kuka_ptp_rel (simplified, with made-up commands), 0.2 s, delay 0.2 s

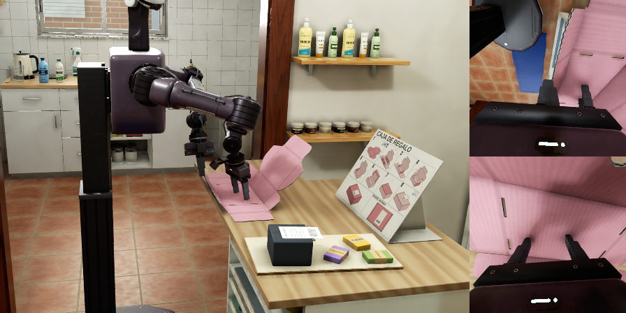R joints 78 30 -106 108 -65 -27 149, 414 -67 891, 21 6 -98, -26 97 0, 69. L joints 75 42 -102 133 -59 -25 81, 282 33 943, 6 -34 -94, 100 2 6, 0. Torso joints 817. Base. Camera -73 -1846 1583, 24 93 -29, 97 -24 4

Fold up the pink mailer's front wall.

R: PTP_REL {A1 0.02, A2 -0.01, A3 0.00, A4 0.10, A5 -0.05, A6 -0.06, A7 0.11}
R: GRIP(69.3)
L: PTP_REL {A1 -0.67, A2 0.43, A3 -0.66, A4 -0.08, A5 2.20, A6 -4.81, A7 -2.44}
